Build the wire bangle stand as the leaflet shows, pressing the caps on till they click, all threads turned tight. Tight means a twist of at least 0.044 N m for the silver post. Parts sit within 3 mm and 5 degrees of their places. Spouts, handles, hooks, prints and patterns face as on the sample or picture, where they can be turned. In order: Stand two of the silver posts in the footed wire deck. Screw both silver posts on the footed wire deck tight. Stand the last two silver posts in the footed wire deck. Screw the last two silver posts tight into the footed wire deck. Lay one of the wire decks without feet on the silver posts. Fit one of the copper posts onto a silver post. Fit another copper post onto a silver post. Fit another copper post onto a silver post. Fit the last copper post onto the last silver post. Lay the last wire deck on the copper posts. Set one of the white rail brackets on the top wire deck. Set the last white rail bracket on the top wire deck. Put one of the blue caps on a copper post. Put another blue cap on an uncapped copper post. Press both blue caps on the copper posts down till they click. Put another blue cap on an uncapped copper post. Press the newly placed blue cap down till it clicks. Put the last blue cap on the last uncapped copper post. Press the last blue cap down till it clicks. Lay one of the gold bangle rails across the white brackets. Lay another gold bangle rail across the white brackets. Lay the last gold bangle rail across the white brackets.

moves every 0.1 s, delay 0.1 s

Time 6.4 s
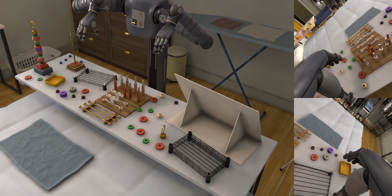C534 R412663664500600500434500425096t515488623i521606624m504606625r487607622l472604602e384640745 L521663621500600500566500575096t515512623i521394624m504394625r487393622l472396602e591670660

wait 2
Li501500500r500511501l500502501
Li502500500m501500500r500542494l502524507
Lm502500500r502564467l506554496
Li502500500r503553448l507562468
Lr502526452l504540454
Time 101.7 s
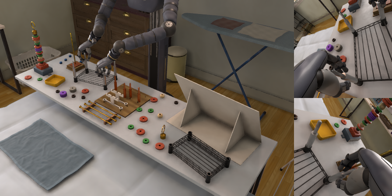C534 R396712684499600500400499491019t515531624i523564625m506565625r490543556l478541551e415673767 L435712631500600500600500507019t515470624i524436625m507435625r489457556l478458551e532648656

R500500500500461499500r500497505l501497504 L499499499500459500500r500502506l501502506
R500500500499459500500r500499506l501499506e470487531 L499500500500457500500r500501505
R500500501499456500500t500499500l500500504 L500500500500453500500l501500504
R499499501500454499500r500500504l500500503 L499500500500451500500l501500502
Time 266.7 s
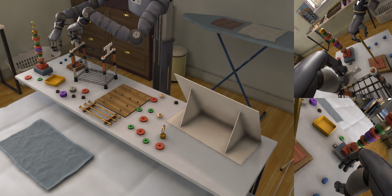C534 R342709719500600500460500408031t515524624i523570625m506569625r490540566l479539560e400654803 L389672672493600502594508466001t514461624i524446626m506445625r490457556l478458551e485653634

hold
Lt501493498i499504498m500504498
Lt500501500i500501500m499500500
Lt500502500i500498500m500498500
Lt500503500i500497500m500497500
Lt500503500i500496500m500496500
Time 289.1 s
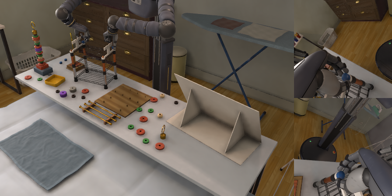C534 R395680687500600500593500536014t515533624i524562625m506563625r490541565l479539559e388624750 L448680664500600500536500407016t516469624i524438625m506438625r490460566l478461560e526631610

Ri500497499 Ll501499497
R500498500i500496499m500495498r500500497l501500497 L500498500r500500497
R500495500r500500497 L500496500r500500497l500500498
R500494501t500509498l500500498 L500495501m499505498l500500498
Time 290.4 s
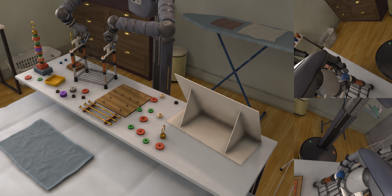C534 R395680687500600500593500536012t515534624i523561625m506562625r490542557l478541552e388624750 L448680664500600500536500407013t515467624i523439625m506439624r490459556l478458551e526631610

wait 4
L500501500
hold
hold
hold
Rt500505499i500498500m500497499 Lt500496499i500502500m500502499
Rt500499500i500499500m500499500 Lt500499500i500500501m500501500
Rt500498500i500502500m500502500 Lt500501500i500498500m500498500
Rt500498500i500503500m500503500 Lt500503500i500497500m500497500
Rt500497500i500505500m500505500 Lt500504500i500496499m500496500
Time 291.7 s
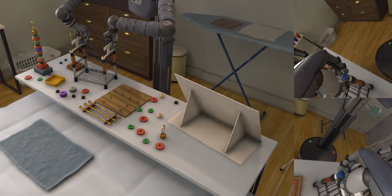C534 R395680687500600500593500536016t515532624i523563625m506564625r490543556l478542551e388624750 L448680664500600500536500407016t515469624i523438625m506438624r490458556l478458551e526631610

Rt500494500i500506500m500505500r500499502l500499501 Lt500504500i500496500m500496500
Ri500503500r500497503l501497503 Lt500503500i500497500m500497500r500501502l500501501
Rt500496500i500502500r500498506l500499504 Lt500503500i500497500m500497500r500503503l500502504
Rr500499504l500499503 Lm500498501r500502506l500501503
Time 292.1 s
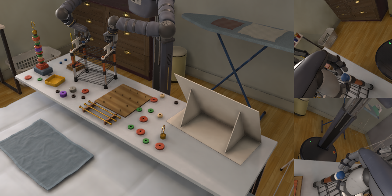C534 R395680687500600500593500536027t515526624i523568625m506569625r490540559l478539553e388624750 L448680664500600500536500407024t515473624i523434625m506434624r490459558l478459552e526631610

Rr500500503l500501504 Lr500501504l501501505
R500497500r500500502l501499505 L500496500i500499501m501499501r500500503l501501504
R500491500r500500502 L500491500r500500502l501501504
R498481501500501500500r500500502 L500480499r500500502
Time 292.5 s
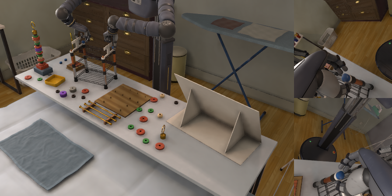C534 R395679687500600500593500536027t515526624i523568625m506569625r490540563l478539558e388624750 L448679664500600500536500407027t515474624i524432625m506432625r490460562l479461557e526631610

R496473501500503500500r500500502 L499468498500499500500r500500502l500500502
R490469501500509500500r500500502e494484507 L496462494500496500500r500500502
R481469502500517500500r500500502e492482512 L491463488500492499500r500500502
R473474504500524500500 L485471479500487499500r500500502
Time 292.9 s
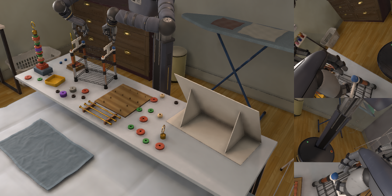C534 R391666687500600500597500523027t515526624i523568625m506569625r490540565l479539559e386618753 L446664661500600500542500409027t515474624i524432626m507432625r490460565l479461560e525625608

R470481506500528499500 L479481470500482500500
R469487507500529499500 L476492462500477500500e505491498
R470492508500529500500 L475503457500473500500e505495499
R471495509500529501500 L477512454500472500500e505499500
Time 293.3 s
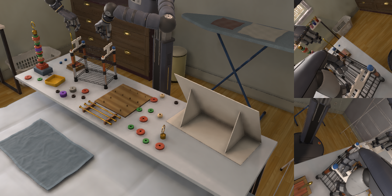C534 R378660690500600500598500482027t515526624i523568625m506569625r490540566l479539559e383615762 L436660646500600500569500427027t515474624i524432626m507432625r490460566l479461560e527622607

R472499511500529500500 L479517453500472500500e506501500
R472502512500529500500 L482521453499472501500
R473506513500529500500 L484524454499473501500
R474509515500529500500 L488527454499473500500
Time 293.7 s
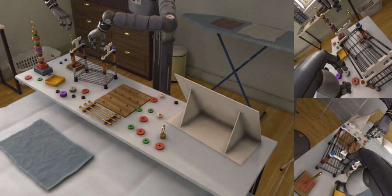C534 R366660695500600500581500442027t515526624i523568625m506569625r490540566l479539559e381616774 L428668626500600501592500461027t515474624i524432626m507432626r490460566l479461560e528623607

R475512517500529500500e500503535 L490528454500473500500
R476515518500529501500 L493529454500474500500
R477519519500529501500 L495530455499474500500
R478526520500529500500 L497531455499474500500
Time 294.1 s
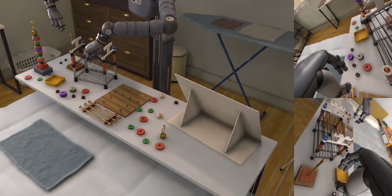C534 R356667702500600500550500413027t515526624i523568625m506569625r490540566l479539559e381619789 L425680606500600501600500499027t515474624i524432626m507432626r490460566l479461560e528626608

R479531522499528500500 L499532456499475500500
R480538522500527500500 L502532456499476500500
R482544522500526500500e507510523 L504532456499476500500
R485549519500523500500 L506533456499476500500
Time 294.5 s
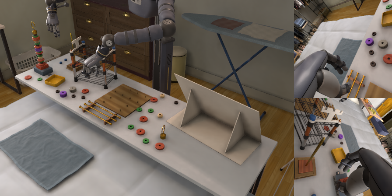C534 R347683712501600500511500401027t515526624i523568625m506569625r490540566l479539559e384623800 L426693587500600501594499534027t515474624i524432626m507432626r490460566l479461560e526631609

R488551516500518501500 L507533457499476500500
R491553513500514501500 L508531460499478500500
R494554510500510501500 L508527464499481500500
R496553507500507500500 L508521473499485500500
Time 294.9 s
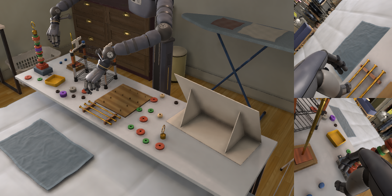C534 R343705717500600500489500401027t515526624i523568625m506569625r490540566l479539559e387632802 L429705570500600501578499562027t515474624i524432626m507432626r490460566l479461560e521636612

R498549504500504500500e505522487 L505514483499490500500e492503502
R500540501e505518487 L503507491499495500500
R500527500500501501500e504513490 L501502496
R500514500 L501501500
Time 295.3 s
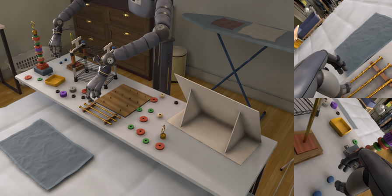C534 R342722718501600500485500401027t515526624i523568625m506569625r490540566l479539559e389640797 L430709565500600500572500569027t515474624i524432626m507432626r490460566l479461560e519637612

R500505500
hold
hold
R501505501
R501512502
